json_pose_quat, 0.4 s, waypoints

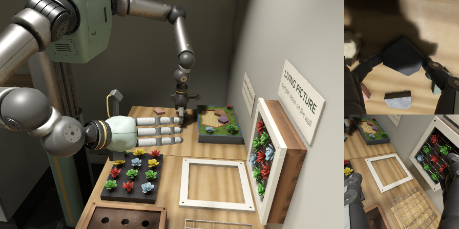R 464 -472 355, 56 74 -37, 81 -41 42, 126, tips 0 -75 145, 23 74 147, 0 74 147, -23 74 147. L 447 172 29, 0 4 -100, 16 -99 -4, 60, tips 0 41 145, 23 -93 137, 0 -37 147, -23 -92 138. Base. Camera 600 -1016 721, -14 86 -49, 98 17 1
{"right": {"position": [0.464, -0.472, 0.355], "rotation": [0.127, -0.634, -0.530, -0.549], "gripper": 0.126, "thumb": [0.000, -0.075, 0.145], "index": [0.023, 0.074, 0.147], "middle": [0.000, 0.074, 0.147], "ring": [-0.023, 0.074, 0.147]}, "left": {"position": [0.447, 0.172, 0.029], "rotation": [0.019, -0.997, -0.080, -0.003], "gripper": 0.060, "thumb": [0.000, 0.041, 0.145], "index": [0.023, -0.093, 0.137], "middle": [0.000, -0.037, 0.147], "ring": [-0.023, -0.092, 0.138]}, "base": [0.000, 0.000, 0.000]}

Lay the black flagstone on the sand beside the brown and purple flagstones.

{"right": {"rotation": [0.127, -0.634, -0.530, -0.548]}, "left": {"position": [0.497, 0.174, 0.082], "rotation": [0.019, -0.994, -0.108, -0.002], "gripper": 0.046, "thumb": [0.000, 0.036, 0.144], "index": [0.023, -0.093, 0.138], "middle": [0.000, -0.030, 0.146], "ring": [-0.023, -0.088, 0.141]}}
